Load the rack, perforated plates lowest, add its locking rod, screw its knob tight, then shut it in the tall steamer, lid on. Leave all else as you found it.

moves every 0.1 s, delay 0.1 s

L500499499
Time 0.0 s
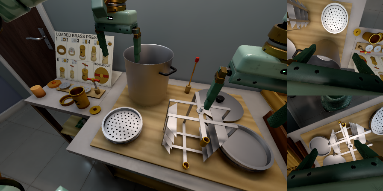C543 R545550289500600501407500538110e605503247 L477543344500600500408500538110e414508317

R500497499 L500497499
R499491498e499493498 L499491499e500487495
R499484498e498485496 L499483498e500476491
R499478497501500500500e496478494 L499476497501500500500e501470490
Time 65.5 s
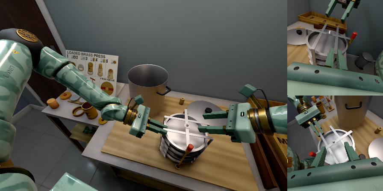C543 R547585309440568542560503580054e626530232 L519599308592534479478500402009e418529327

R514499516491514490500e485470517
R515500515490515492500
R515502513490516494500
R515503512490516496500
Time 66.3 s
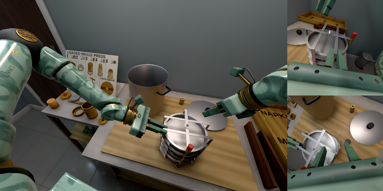C543 R560586322474589538590508544054e615513245 L519599308592534479478500402009e417529327

R515502511490516496500
R515502511491516497500
R515502511491516497500
R515502511490516496500
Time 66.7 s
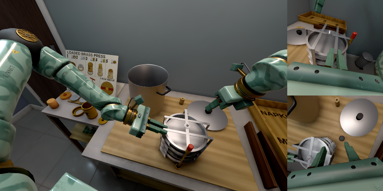C543 R567587327487595529598508519054e609510251 L519599308592534479478500402009e418529327

R514502511490516496500
R513504511491516496500
R512507509491517497500
R509515506492517498500e489513518
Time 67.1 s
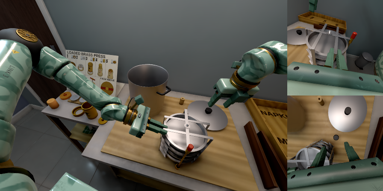C543 R573589332497599517600504493054e602510259 L519599308592534479478500402009e418529327

R504524504493517498500e491519518
R501534501494518499500
R497543498495518500500e498530513
R494548495496518501500e499534512
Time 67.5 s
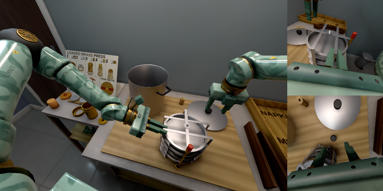C543 R574601333501600506594501467054e598517266 L519599308592534479478500402009e418529327

R493551494497519501500
R492545495498516501500
R494533496498511501500
R497521497499507500500
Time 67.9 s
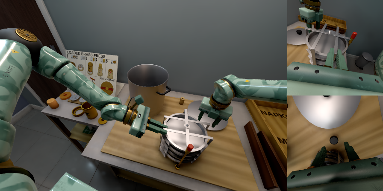C543 R571621331500600501583500444054e596531271 L518599308592534479478500402009e417529327

hold
R499501499500500500500
hold
hold
R498509500
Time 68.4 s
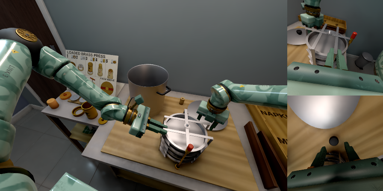C543 R570625331500600500580500440054e596534272 L518599308592534479478500402009e417529327

R497520500
R497528499
R497530499
R498526499
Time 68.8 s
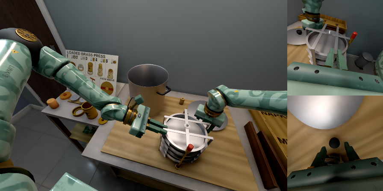C543 R569633330500600500580500441054e594540274 L518599308592534479478500402009e417529327

R499519499
R500511500
R500504500500500500460
R500501500500500500460
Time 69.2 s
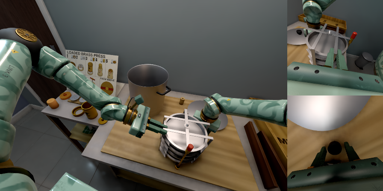C543 R569641330500600500580500441054e592546275 L518599308592534479478500402009e417529327

R500500500500500500460
R500500500500500500490
R500500500500500500490
R500500500500500500490
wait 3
R500490500
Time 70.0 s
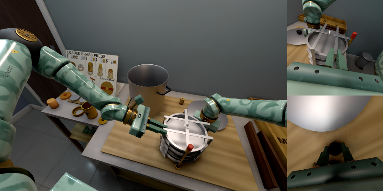C543 R569642331500600500580500441036e592547275 L518599308592534479478500402009e417529327

R500478500
R501464500
R501453501
R501447501500500500500
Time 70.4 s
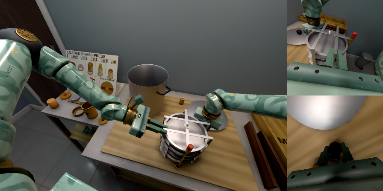C543 R569633331500600500580500441036e594540274 L518599308592534479478500402009e417529327

R502445501
R501445501
R500446500
R496447497499498500500
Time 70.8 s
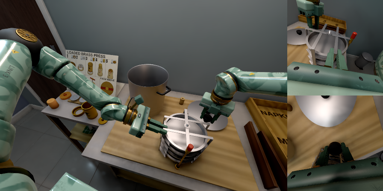C543 R570609331500600500581500441036e597525270 L518599308592534479478500402009e417529327

R489451494500494500500
R477462487500489500500
R466475480499485500500
R461489478499482501500
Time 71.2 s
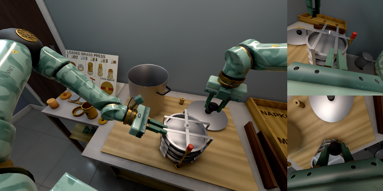C543 R564589328501600501586500448036e596513266 L518599308592534479478500402009e417529327

R459498477500481501500e490490502
R459502477500482500500
R461502478500483500500
R469501482500486501500
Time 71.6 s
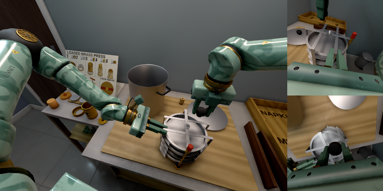C543 R547587318501600500596499474036e592507266 L519599308592534479478500402009e418529327

R479501488500490501500
R490500494
R497500498
hold
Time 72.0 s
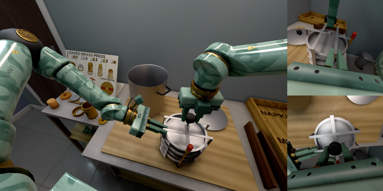C543 R537587312500600500599500489036e589507268 L519599308592534479478500402009e418529327

hold
R500500500500477500500
R500500500500454500500
R500499500500446500500
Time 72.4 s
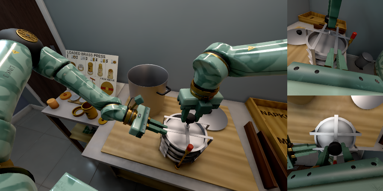C543 R537587312500600500599500513036e589507268 L518599308592534479478500402009e417529327

R500499499500445501500
R500500499500445501500
R500500500500450500500
R500504499500469500500
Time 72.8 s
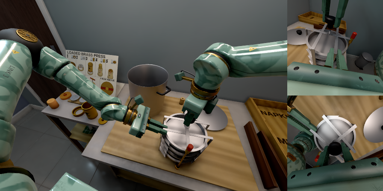C543 R537588312500600500558500581036e589508268 L518599308592534479478500402009e417529327

R500508498500489500500
R500510499
R500509499500503500500
R500506499500522500500
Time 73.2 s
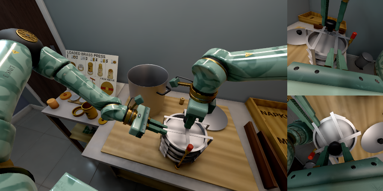C543 R537590312500600500543500590036e590510269 L518599308592534479478500402009e417529327

R500507499499541500500e498501502
R500507499499550500500
R500507498499552500500
R500507498499552500500
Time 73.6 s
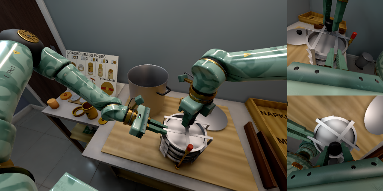C543 R537591313500600501586499551036e589509269 L519599309592534479478500402009e418529328

R500507498499552500500
R500507498499552500500
R500507498499552500500
R500507498499553500500
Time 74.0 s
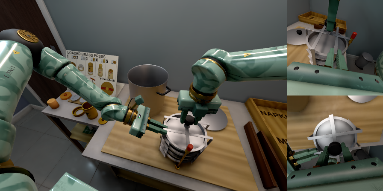C543 R537591313500600500597500476036e589509269 L519599309592534480478500402009e418529328

R500507498500552499500
R500507499500553499500e498500501
R500507499499552500500e498500501
R500507499499552500500
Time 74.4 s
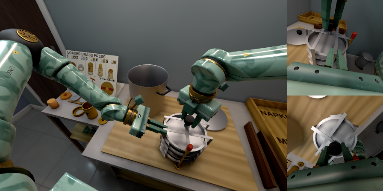C543 R537590312500600501552500415036e589509269 L519599309592534480478500402009e418529328

R500507499500553500500
R500502500500552500500
R500500499500551500500
R500500499500552499500
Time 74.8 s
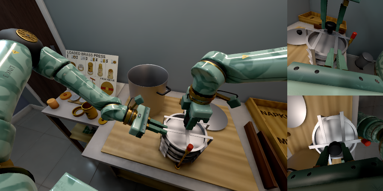C543 R537592312500600500477500403035e589509269 L518599308592534480478500402009e417529327

R500500499500548499500
R500500499500529499500
R500500499500510499500
hold
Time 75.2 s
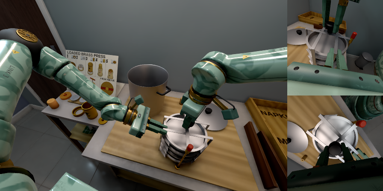C543 R537592312499600500429500430035e589509269 L518599308592534479478500402009e418529327

hold
R500500498500501499512
R500499498500498499500
R501498499500478500500
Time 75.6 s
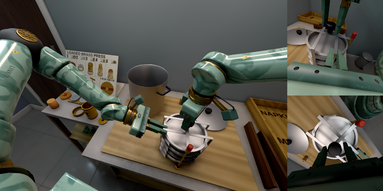C543 R537592312500600500428500431047e589509269 L518599308592534479478500402009e418529327

R501499499500457500500
R500500500500448500500
R500500500500445500500
R500500500500445501500
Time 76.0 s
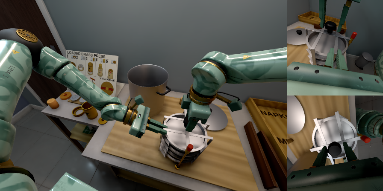C543 R537592312500600500484500401047e589509269 L518599308592534479478500402009e418529327

R500500499500445501500
R500499499500445500500
R500499500500445500500
R500500500500445500500e498498500
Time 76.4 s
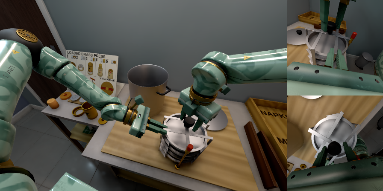C543 R537592311500600500562500422047e590510269 L518599308592534479478500402009e418529327

R500500500500445500500
R500499500500445501500
R500500500500445501500
R500500500500446500500
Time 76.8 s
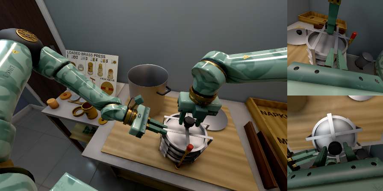C543 R537592312500600500600500493047e589510269 L518599308592534479478500402009e418529327

R500500500500445500500
R500500500500444501500
R500500499500445501500
R500499499500445500500
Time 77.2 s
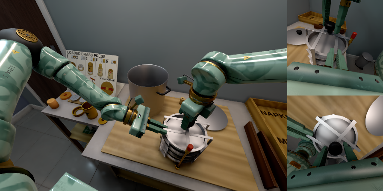C543 R537592312500600500572500570047e590510269 L518599308592534479478500402009e418529327

R500499500500445500500
R500500500500446501500
R500500500500445501500
R500500500500445500500
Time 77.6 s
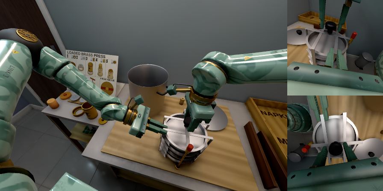C543 R537592312500600500497500600047e590511269 L518599308592534479478500402009e418529327

R500499500500445500500
R500499499499446500500
R500500499500445500500e499497499
R500500500500445500500
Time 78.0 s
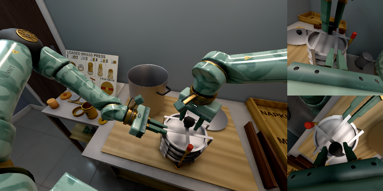C543 R537592312500600500424500565047e590511269 L518599308592534479478500402009e418529327

R500500500500445500500
R500500500500446501500
R500500500499448501460
R500499500500466500460
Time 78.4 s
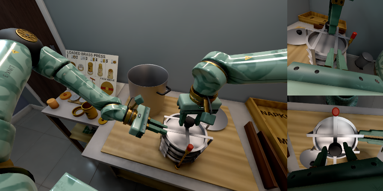C543 R537592312499600500401499488047e590510269 L518599308592534479478500402009e417529327

R500499499500490500460
R500499499500520499500
R499499499500543499500
R500500499500553499500
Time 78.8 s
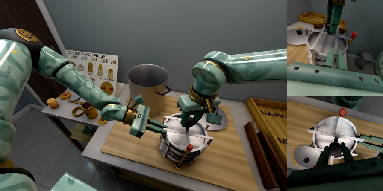C543 R537592312500600500400500490036e590511269 L518599308592534479478500402009e417529327

R500500499500555499500
R500500499500554499500e497496500
R500500499500555499500
R500500499499555499500
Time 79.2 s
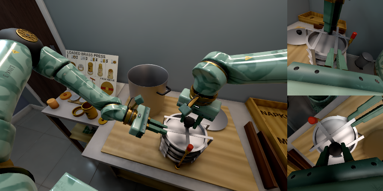C543 R537592312499600501425499566036e590511269 L518599308592534479478500402009e418529327

R501500499499555499500
R501500499499555499500
R501500499499555499500
R501500498499555499500
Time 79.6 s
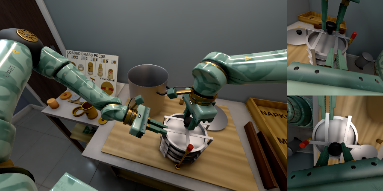C543 R537592312499600501499499600036e590511269 L519599308592534479478500402009e418529327

R501500498499554499500
R501500498499554499500e496497501
R500500498498555499500
R500500498498556500500
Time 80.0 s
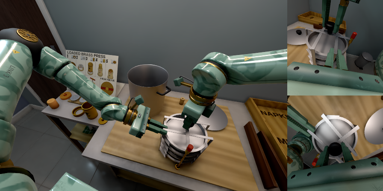C543 R537592312500600501572499569036e590510269 L519599308592534479478500403009e418529327

R500500498499555500500
R500500498499555500500
R500500498499555500500
R500500498499555500500
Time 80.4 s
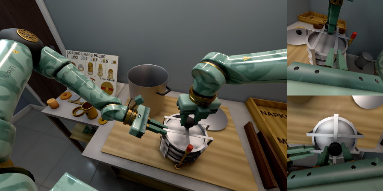C543 R537592312500600501600500493036e590510269 L518599308592534479478500403009e418529327

R499500498499555500500e499497499
R499500498499555500500
R499500498499555500500
R499500498500555500500
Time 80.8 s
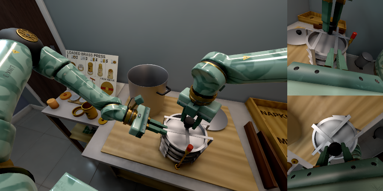C543 R537592312500600500562500421036e589509269 L518599308592534479478500403009e418529327

R499500499500555500500
R499500499499554500500
R499500499500554500500
R499500499500555500500e497497500
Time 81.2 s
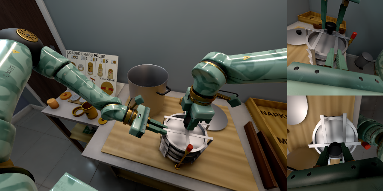C543 R537592312500600500484500401036e589509269 L518599308592534479478500403009e418529327

R499500499500551500500
R499500500500531500500
R499500500500511500500
hold
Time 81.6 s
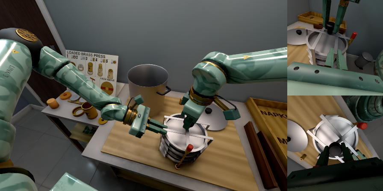C543 R537592312500600500432500427036e589508268 L518599308592534479478500403009e418529327

hold
R499500500500501500512
R499500500500498500500
R499500500500478500500
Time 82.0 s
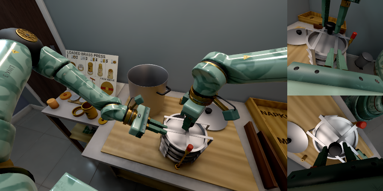C543 R537592312500600500430500428048e589508268 L518599308592534479478500403009e418529327

R500499500500456500500
R501499500500447500500
R500500500500446500500
R500500500500444500500
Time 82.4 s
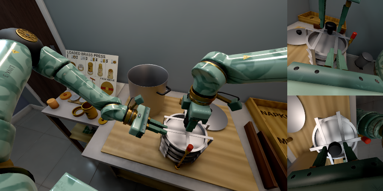C543 R537592312500600500486500401048e589509269 L518599308592534479478500403009e418529327

R500500500500444500500
R500500499499445501500
R500500499499445501500
R500499500500445500500
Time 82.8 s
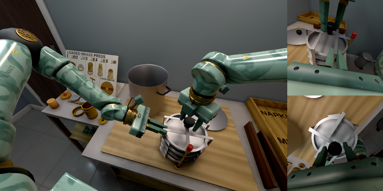C543 R537592311500600499565500424048e589510269 L518599308592534479478500402009e418529327

R500499500501446500500
R500500500500445501500
R500500500500445501500
R500500500500445500500
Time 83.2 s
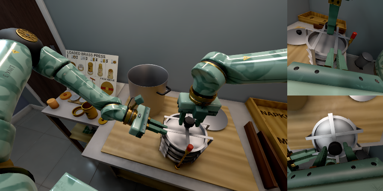C543 R537592312500600500600500496048e590510269 L518599308592534479478500402009e418529327

R500499500500445500500
R500499500500444501500e499497499
R500500500500445501500
R500500500500445500500
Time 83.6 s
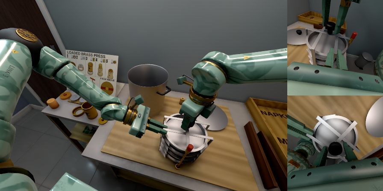C543 R537592312500600500570500572048e590510269 L518599308592534479478500402009e418529327

R500500499500445500500
R500500500500445500500
R500500500500445501500
R500499500500446501500
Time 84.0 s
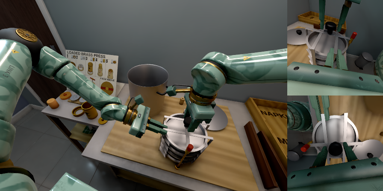C543 R537592312500600500493500600048e590510269 L518599308592534479478500402009e418529327

R500499500500446500500
R500500500500445500500
R500500500499445500500
R500500499500445500500
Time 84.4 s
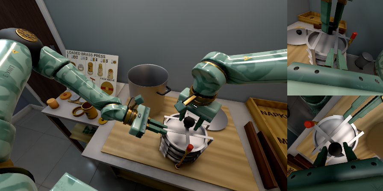C543 R537592312500600500422500562048e590511269 L519599308592534479478500402009e418529327

R500500499500446500500
R500499500500446500500
R500499500500449500460
R500500500499466500460
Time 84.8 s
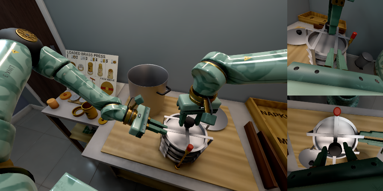C543 R537592312500600500401500485048e590511269 L518599308592534479478500402009e418529327

R499500500499490500463
R499500500500520500500
R499500499500544500500e498497500
R500500499500554500500
